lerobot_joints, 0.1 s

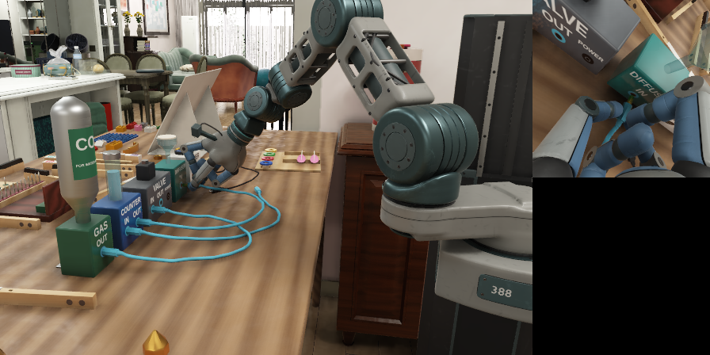R joints 61 68 40 96 -27 11 60, -75 -661 39, 6 -65 -76, -100 -9 0, 8, tips 0 -10 157, 21 0 125, 0 17 160, 24 0 98. Torso joints 519. Base. Camera 850 -118 380, -89 -35 -29, -37 93 0
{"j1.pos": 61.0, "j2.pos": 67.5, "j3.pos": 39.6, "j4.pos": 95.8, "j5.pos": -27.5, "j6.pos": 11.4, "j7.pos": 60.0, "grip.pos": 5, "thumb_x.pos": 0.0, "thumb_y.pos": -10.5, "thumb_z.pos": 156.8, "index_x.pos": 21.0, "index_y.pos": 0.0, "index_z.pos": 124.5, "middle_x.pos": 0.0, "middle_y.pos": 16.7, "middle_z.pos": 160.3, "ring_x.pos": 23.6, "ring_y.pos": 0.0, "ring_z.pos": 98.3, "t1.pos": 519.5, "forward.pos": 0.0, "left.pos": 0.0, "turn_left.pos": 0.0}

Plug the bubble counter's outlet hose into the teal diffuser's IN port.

{"j1.pos": 61.2, "j2.pos": 66.7, "j3.pos": 40.1, "j4.pos": 94.9, "j5.pos": -27.1, "j6.pos": 11.6, "j7.pos": 60.6, "grip.pos": 0, "thumb_x.pos": 0.0, "thumb_y.pos": -0.6, "thumb_z.pos": 151.9, "index_x.pos": 21.2, "index_y.pos": 0.0, "index_z.pos": 124.8, "middle_x.pos": 0.0, "middle_y.pos": 2.1, "middle_z.pos": 153.7, "ring_x.pos": 23.7, "ring_y.pos": 0.0, "ring_z.pos": 97.9, "t1.pos": 519.5, "forward.pos": 0.1, "left.pos": 0.0, "turn_left.pos": 0.0}
